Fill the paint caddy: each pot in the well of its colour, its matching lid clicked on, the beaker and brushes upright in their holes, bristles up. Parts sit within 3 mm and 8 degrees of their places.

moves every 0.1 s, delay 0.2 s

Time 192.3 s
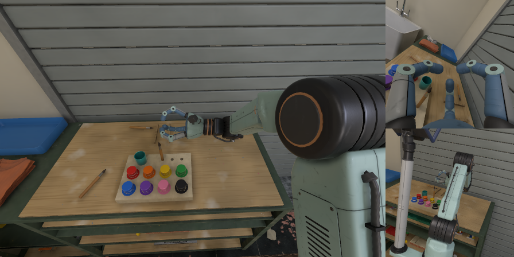C543 R468595351400499505505495600029t500478633i519511633m481511632e541534286

B499527500
B499529500
B500532500
B500535500
B500536500
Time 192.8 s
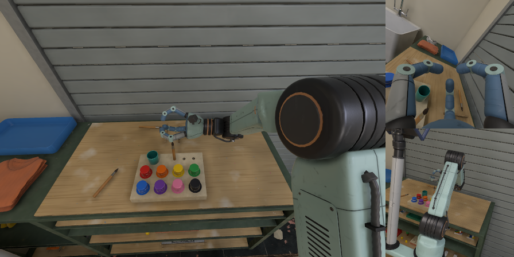C543 R468595351400499505505495600029t500478633i519511633m481511632e539534286

B500537500
B499537500
B499538500
B500539500
B500538500
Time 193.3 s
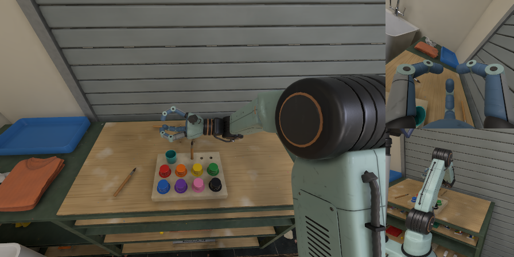C543 R468595350400499505505495600029t500478633i519511633m481511632e541534286

B500538500
B500536499
B500535499
B499533500
B499531500
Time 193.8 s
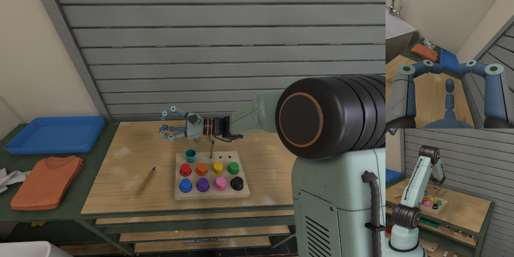C543 R468595351400499505505495600029t500478633i519511633m481511632e541534287

B500529500
B500526500
B500523500
B500520500
B500517500
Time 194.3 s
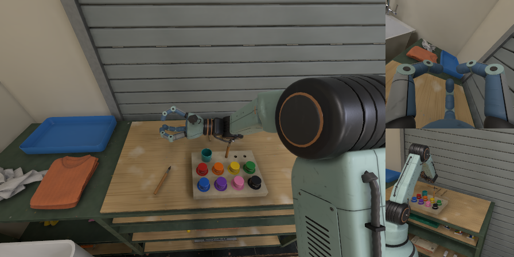C543 R468595351400499505505495600029t500478633i519511633m481511632e541534286

B500513500
B500509500
B500506500
hold
hold
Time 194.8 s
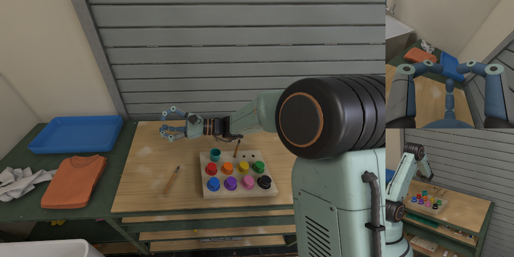C543 R468595351400499505505495600029t500478633i519511633m481511632e541534286

hold
R501502500496498498500
R501505499490496495500t500498499i501501499m499501500
R502509498482493491500
R503512497476491487500t500499500i501501500
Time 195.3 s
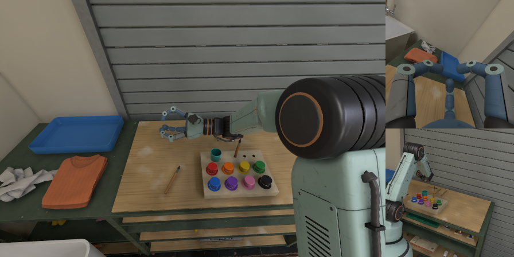C543 R468595351400500504504497600029t500478633i519511633m481511632e541534287

R503515497472492483500m499500500
R502515496471493480500
R502515496471495479500
R503516496472497477500
R503516496473498475500
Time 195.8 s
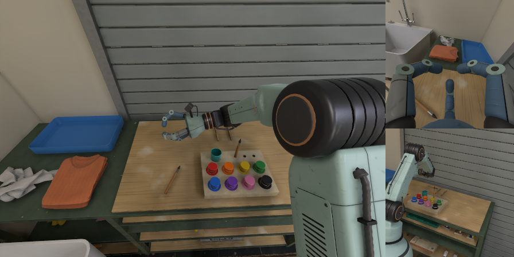C543 R470602348404524485496541591032t500476633i520512633m479512633e541536288

R502516496474500474500
R502516496477504472500
R503517495480507470500
R502517494483509470500
R502518494485511469500
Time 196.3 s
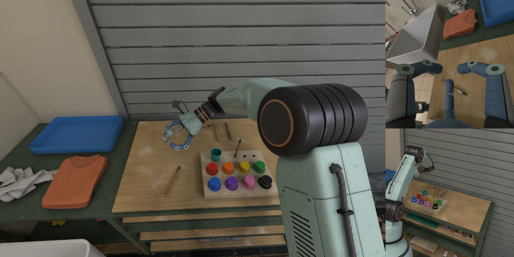C543 R472612346423553465524575561032t500476633i520512633m479512633e537540292

R502519494488514469500
R502519494491516469500
R503519493495518469500
R503520493498520470500
R503520492502523472500
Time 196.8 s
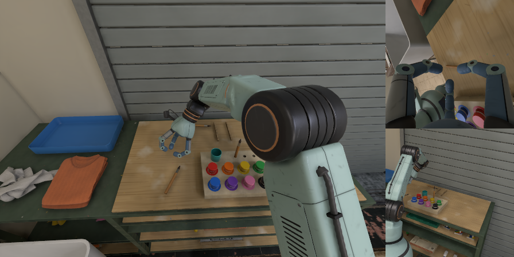C543 R474623342454580462576558530032t500476633i520512633m479512633e530540291

R503521492506525474500
R503522491509526477500
R503522491512526479500
R503521492513524484500
R502519494513521489500
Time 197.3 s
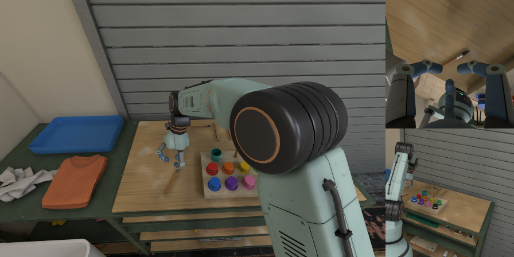C543 R477635339485597480599513490032t500476633i520512633m479512633e524536284

R502518496509514494500
R501516498504507497500
R500510499
R500504500
hold
